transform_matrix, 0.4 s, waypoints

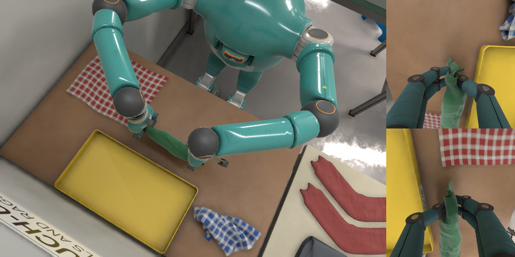R 583 -113 905, -9 1 -100, -100 0 9, 0, tips 0 -7 142, 12 8 144, -12 9 145. L 584 81 906, -8 -1 -100, 100 -1 -8, 0, tips 0 6 142, 12 -8 145, -12 -7 144. Base. Camera 758 102 1669, -31 -10 -95, -49 87 7
right matrix: -0.002 -0.996 -0.093 0.583 -1.000 0.001 0.011 -0.113 -0.011 0.093 -0.996 0.905; gripper: 0.000; thumb: 0.000 -0.007 0.142; index: 0.012 0.008 0.144; middle: -0.012 0.009 0.145
left matrix: 0.011 0.997 -0.083 0.584 1.000 -0.011 -0.006 0.081 -0.007 -0.083 -0.997 0.906; gripper: 0.000; thumb: 0.000 0.006 0.142; index: 0.012 -0.008 0.145; middle: -0.012 -0.007 0.144
base: 0.000 0.000 0.000

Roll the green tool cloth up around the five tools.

right matrix: -0.002 -0.996 -0.093 0.583 -1.000 0.001 0.012 -0.113 -0.012 0.093 -0.996 0.905; thumb: 0.000 0.005 0.136; index: 0.012 -0.002 0.140; middle: -0.012 -0.003 0.140
left matrix: 0.011 0.997 -0.083 0.584 1.000 -0.011 -0.006 0.081 -0.007 -0.082 -0.997 0.906; thumb: 0.000 -0.007 0.135; index: 0.012 0.003 0.140; middle: -0.012 0.004 0.139
base: 0.005 0.000 0.000
